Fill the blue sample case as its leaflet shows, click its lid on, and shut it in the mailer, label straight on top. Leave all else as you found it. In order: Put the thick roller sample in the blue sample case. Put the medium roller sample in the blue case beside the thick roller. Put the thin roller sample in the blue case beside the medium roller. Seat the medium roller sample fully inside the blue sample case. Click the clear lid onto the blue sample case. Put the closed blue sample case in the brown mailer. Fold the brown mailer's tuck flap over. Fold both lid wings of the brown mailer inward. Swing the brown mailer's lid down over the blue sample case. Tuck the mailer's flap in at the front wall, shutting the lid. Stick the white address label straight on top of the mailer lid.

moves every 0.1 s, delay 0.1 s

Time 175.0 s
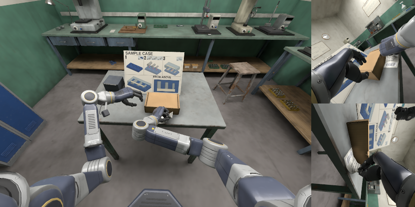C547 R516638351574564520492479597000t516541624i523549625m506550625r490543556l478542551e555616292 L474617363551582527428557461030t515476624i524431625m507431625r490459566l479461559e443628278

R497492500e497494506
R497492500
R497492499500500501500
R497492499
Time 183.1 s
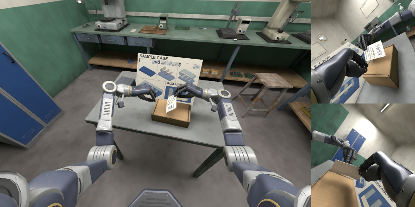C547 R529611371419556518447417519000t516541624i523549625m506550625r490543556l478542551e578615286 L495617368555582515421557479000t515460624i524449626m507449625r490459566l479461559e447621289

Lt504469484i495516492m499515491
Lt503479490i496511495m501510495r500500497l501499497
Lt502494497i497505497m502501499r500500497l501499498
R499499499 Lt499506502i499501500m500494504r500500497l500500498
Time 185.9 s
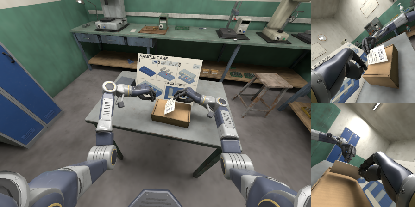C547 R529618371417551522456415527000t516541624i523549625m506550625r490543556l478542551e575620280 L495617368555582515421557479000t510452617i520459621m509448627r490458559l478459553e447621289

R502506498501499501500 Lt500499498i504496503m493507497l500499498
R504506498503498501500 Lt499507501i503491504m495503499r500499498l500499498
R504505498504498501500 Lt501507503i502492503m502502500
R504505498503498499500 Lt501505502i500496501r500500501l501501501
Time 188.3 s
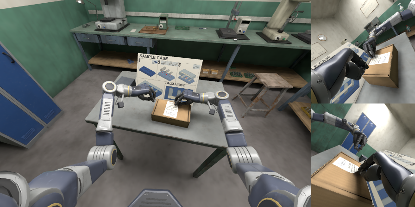C547 R532628371436575515428434522000t516541624i523549625m506550625r490543556l478542551e580615285 L495617368555582515421557479000t512455618i524455624m503448627r490457555l478458550e447621289

L505501497t501504501r500501504l501502503
R499499499500499500500 L515503495m500501499r500501504l501501503
L525506493m501501499r500501503l501501503
R500499499500498500500 L530508492t501512502i502495502m501500500r500502508l500502507
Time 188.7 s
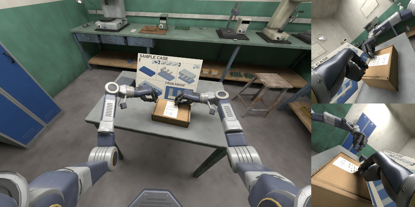C547 R532628371436575515428434521000t516541624i524549625m506549625r490543556l478542551e580614285 L500619367555582515421557479000t512459619i523454624m504449627r490458559l479459553e448622288

L532508491t501510502
R500499499500499500500 L531507491t501508503
R500499499500499500500 L528509492t501502502i500498500m500500499
L524510493t501500502
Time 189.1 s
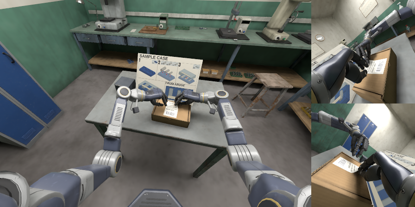C547 R532628371435575514428434520000t517541624i524549625m506549625r490543556l478542551e580613286 L512622364555582514421557479004t513468621i525450626m505449627r490460566l478461559e452624284

L518511494t501498501
L513512495t501498501m501500500
L508512496
L504509498t501498501i501496501
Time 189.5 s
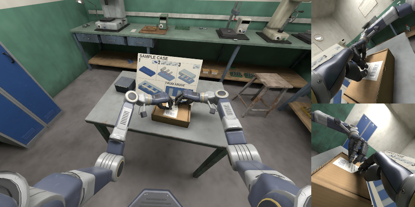C547 R532628371435575513428434520000t517541624i524549625m506549625r490543556l478542551e580613286 L521628362555582515421557479001t514467623i523453624m506449626r490460566l478461560e454625282

L501508499t501498501
L501509499
L501509498500500500500t500500502
L501508498t500502502
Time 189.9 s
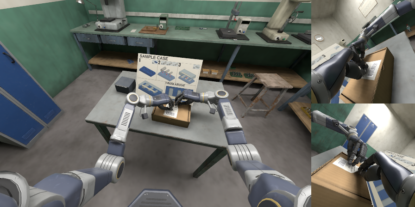C547 R532628371435575513428434520000t516541624i524549625m506549625r490543556l478542551e581613287 L522629362556582515421558479000t515459622i524452625m506449626r490460566l478461560e455626281

Rt508542472m498481487 Lt500502501m500501499
Lt500501501
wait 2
Rt503524489i496487494m499490494
Rt500500501i500499500m500499500 Lt500502501
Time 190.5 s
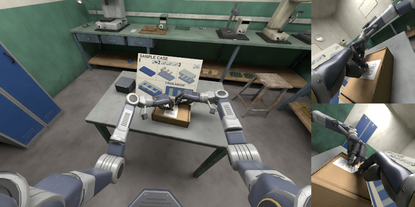C547 R532628371435575513428434520000t517541624i524549625m506549625r490543556l478542551e581613287 L521630362556582516421558479000t515456623i524450626m507448626r490460566l478461560e455626281

Rt500499500i499502500m501502500
Rt500498499i498504500m501503500
Rt500498499i500505500m500504499 Lt500502501
R500500499t500493500i500511500m500510500r500499502l500499502
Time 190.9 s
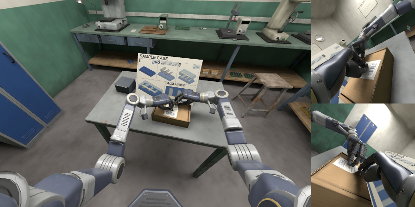C547 R532628371435575513428434520000t516537624i524551625m506552625r490543556l478542551e581613287 L522630362556582516421558479000t515456622i524450626m507448626r490460566l478461560e455626281

Rt500489500i500511500m500511500r500497503l500499504 Lt500500499i499503499m499505498
Rt499488501i499508500m500508501r500498506l500499503 Lt502483491i497511495m498513493r500500498l501499498
Rt499487501r500499504l501499505 Lt505469480i495518490m498521487r500500497
Rt499488501 L501505499t506466477i494519489m499521486r500500497l501499497
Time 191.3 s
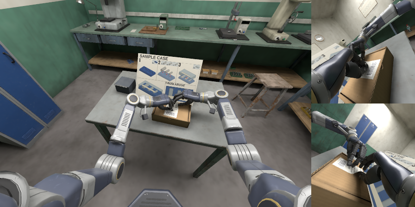C547 R532628371435575513428434520014t516534623i524563625m506562625r490540561l478540555e581613287 L522630362556582515421558479000t514454621i524453624m503451625r490460565l479461559e455626281

Rt499487502r500500502l501499504 Lt506472482i494516491m501517489r500500497
R501500499t499487502r500500502l500500502 Lt505478487i496514493m500515491r500500497l500500498
R501499499t498487502r500500502 Lt504482491i497512495m499513493r500500497l500500498
R502499499t498487502r500500502l500500501 Lt503486494i497509496m499510495r500500497l500500498
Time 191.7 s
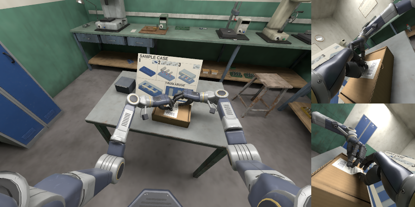C547 R531627371435575513428434520018t516530623i524563625m506563625r490540564l479539559e581613287 L522630362556582516421558479000t515452620i523455624m506451624r490460561l479460556e455626281

R502499499r500500502 Lt502491496i498507497m500508496r500499498l500499498
R502499500 Lt502495499i499505498m500505498l500499499
R502499500t499490502 Lt500504502i499500500m500501500r500499498l500499498
Lt499506501i500499500m499500500r499499499l500500499
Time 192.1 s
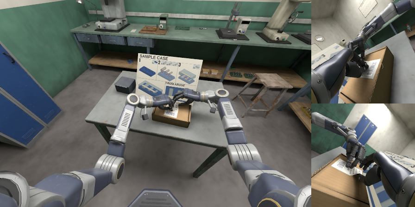C547 R532626371435575513428434520022t515526624i524563625m506563625r490540566l478539560e581613287 L522630362556582516421558479000t515452621i524454624m507451624r490459559l479459553e455626281

Rt499493502 Lt499506501r499499500l501500500
Rt499494501 Lt499506501m499500500r500500501l500501501
Rt499495501 Lt500502501i500501500m500501500r500500502l500501502
Lr500501503l500501503
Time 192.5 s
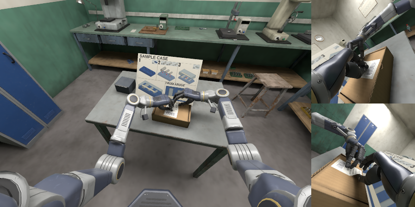C547 R532626371435575513428434520023t515525625i524563625m506563625r490540566l478539560e581613287 L522631362556582516421558479000t514454620i524454624m505450624r490459559l479460553e455626281

Rt499496501 Li499500500m500502500
R502501499 Lr500500502
R505500498t499496500 Lt500502501i498502499l501500501
R509499497t499497500 Lt501501502m501502499r500500501
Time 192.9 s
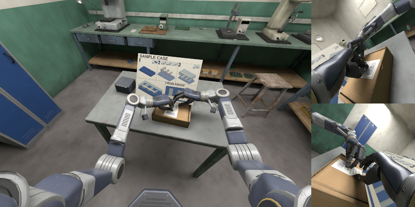C547 R532626371435575513428434520022t515526625i524563625m506563625r490540566l478539560e581613287 L522630362556582516421558479000t514454621i524453625m505450625r490459562l478460556e455626281

R510499496
R511499494t499499500
R512498492t499500500 Lt501502501
R513498488t500501500
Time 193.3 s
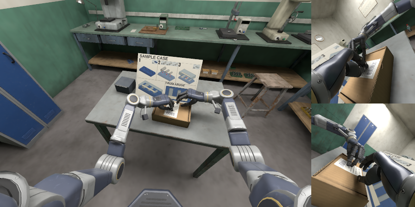C547 R537625369435575513428434520024t514524625i524563625m506563625r490540566l478539560e582613286 L522631362556582516421558479000t515452621i524452625m506450625r490459563l479460557e455626280

R514498485t501505499
R513500484t501506499
R509502486
R505504490
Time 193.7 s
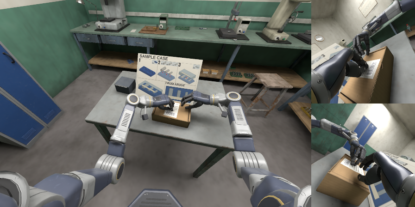C547 R543625363435575514428434520019t515529624i524563625m506563625r490540566l478539560e584616281 L522631362556582516421558479000t515452621i524452625m506450625r490459563l479460557e455626281

R502506494
R500506498
R500504499
hold
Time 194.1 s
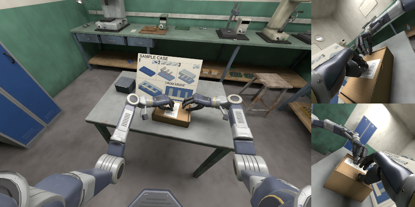C547 R544627361435575513428434520016t515532624i524563625m506563625r490540566l478539560e584617278 L522631362556582516421558479000t515452621i524452625m506450625r490459563l479460557e455626281

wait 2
Rt500497501
hold
Rt500496501
hold
Rt500495502 L499504495
L498504488
Rt500494502 L495504482
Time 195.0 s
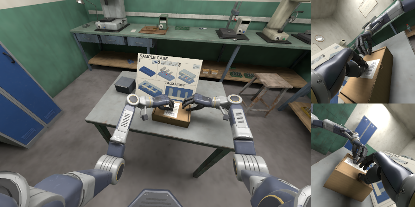C547 R544628361435575513428434520015t515532624i524563625m506563625r490540566l478539560e584617278 L521631361556582516421558479000t515452621i524452625m506449625r490459563l479460557e454627280

L491504482
Rt500493501 L487504488
Rt500492501 L484504497
L486503505
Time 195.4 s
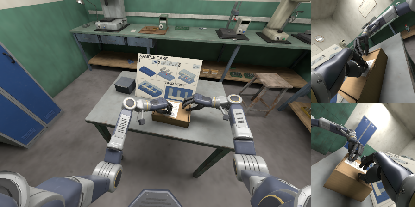C547 R544627361435575513428434520015t515532625i524563625m506563625r490540566l478539560e584617279 L518631355556582516421558479000t515452621i524452625m507448626r490459563l479460557e453629275

Rt500492501 L491502513
Rt500492501 L497502518
Rt500492501 L502502519
Rt500492501 L504502518
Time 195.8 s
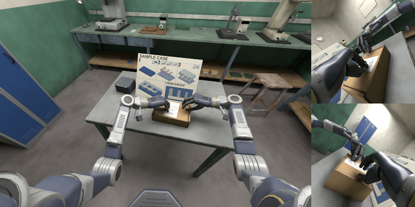C547 R544627361435575513428434520016t515532624i524563625m506563625r490540566l478539560e584617279 L515631360556582515421558479000t515452621i524452625m507448625r490459563l479460557e453628279

L504502518
Rt500491501 L504502518
L504501519
L505501518
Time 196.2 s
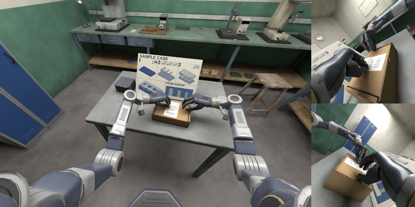C547 R544627361435575513428434520017t515531624i524563625m506563625r490540566l478539560e584617279 L517630368556582515421558479000t515452621i524452625m507448625r490459563l479460557e454623286

L506501517
L509501512
Rt500491502 L514502505
L517502498
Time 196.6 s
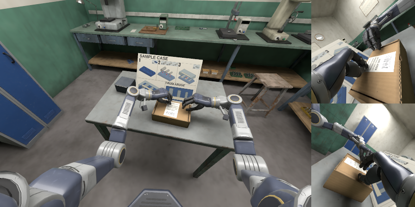C547 R544627361435575513428434520017t515531624i524563625m506563625r490540566l478539560e584617278 L520630375556582515421558479000t515453621i524452625m507449625r490459563l479460557e456619291

Rt500491502 L519502494
L519502493
L518502492
L513502489
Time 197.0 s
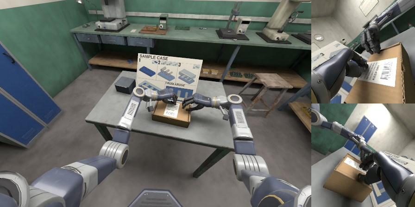C547 R544627361435575513428434520017t515531624i524563625m506563625r490540566l478539560e584617278 L529630373555582515421558479000t515453621i524452625m506449625r490459563l479460557e459618291

L505503484
Rt500490502 L498503480
L495503480
L494503480
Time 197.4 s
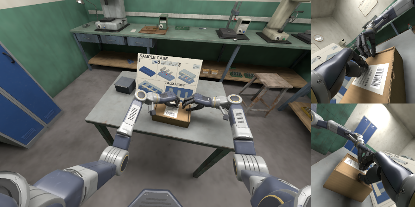C547 R544627361435575513428434520017t515531624i524563625m506563625r490540566l478539560e584617278 L530630367555582516421558479000t515452621i524452625m507449625r490459563l479460557e459622287

L494504480
L495504480
L495504480
Rt500489502 L494504480
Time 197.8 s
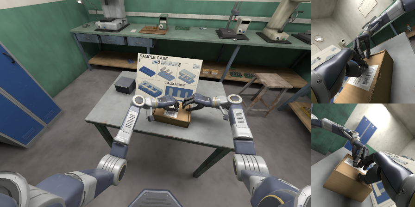C547 R544627361435575513428434520017t515531624i524563625m506563625r490540566l478539560e584617278 L528631359556582516421558479000t515452621i524452625m507448626r490459563l479460557e457626280

L494504480
L495504484
hold
hold
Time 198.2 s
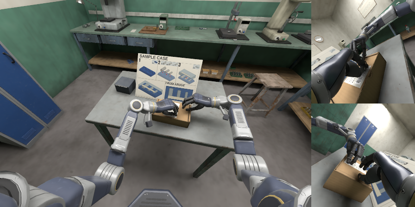C547 R544627361435575513428434520017t515531625i524563625m506563625r490540566l478539560e584617279 L526631352556581516421558479000t515452621i524452625m507448626r490459563l479460557e455630274

hold
R500493499 L499493499
R500483498t500485501i500504500m500504500e506496501 L497482499t501503501
R503477493t500479499i500512500m500513500 L487474500t500510502i501496501m500496500r500500501l500500501
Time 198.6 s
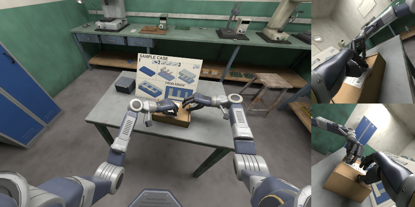C547 R544625361435575513428434520025t515523626i524563625m506563625r490540566l478539560e584617278 L526629352555582515421557479000t515453621i524452625m506449625r490459563l479460557e455630273

R506475487t500490499i500515500m500516500 L474474501t500523503i501482502m501483500r500500502l500500502
R509477481t500497499i500512500 L462475502t500531503i501474501m501474500
R510480478t500504499 L455477503t500526502i500478500m500477500r500500502l500500502
R511481477 L452478504i498484499
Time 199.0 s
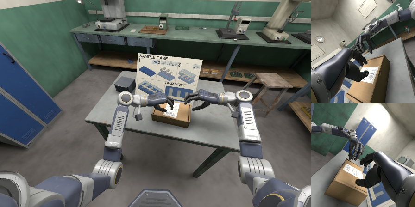C547 R547615355435575513427434520052t515512625i524578625m506579625r490540566l478539560e587617276 L514618353555582515421557479031t515477624i525432627m507429626r490459564l479460558e453628277

R512481477 L452478504
R512481477 L453478504
R511482477 L456480503
R510485480 L464484502
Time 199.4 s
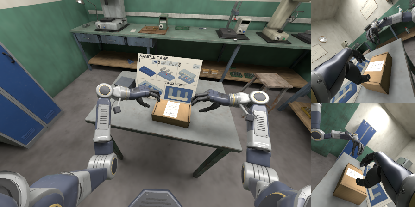C547 R552607345435575514428434520050t515514624i524579625m506579625r490540566l478539560e589619270 L493609355555582516421558479050t515486625i524421626m507421625r490459565l479461559e448626282

R508487484 L473488502
R505492490 L484493501
R502496495 L493496500
hold
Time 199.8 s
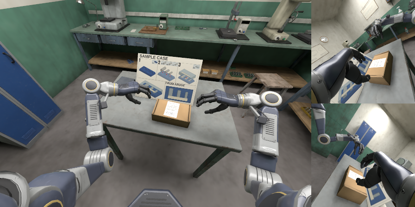C547 R556603340435575513428434520050t515514624i524579625m506580625r490540566l478539560e590620268 L483604356555582515421557479050t515486625i524421626m507421625r490459565l479461559e444623286

hold
hold
hold
hold
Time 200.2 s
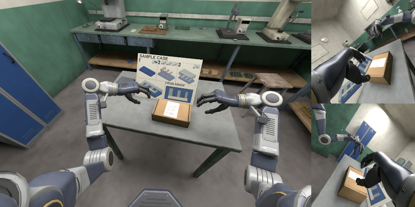C547 R556603339435575513428434520050t515514624i524579625m506580625r490540566l478539560e590620268 L483604356555582515421557479050t515486625i524421626m507421625r490459565l479461559e444623286

hold
hold
hold
hold
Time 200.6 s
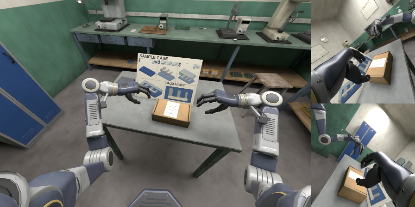C547 R556603339435575513428434520050t515514624i524579625m506580625r490540566l478539560e590620268 L483604356555582515421557479050t515486625i524421626m507421625r490459565l479461559e444623286

done
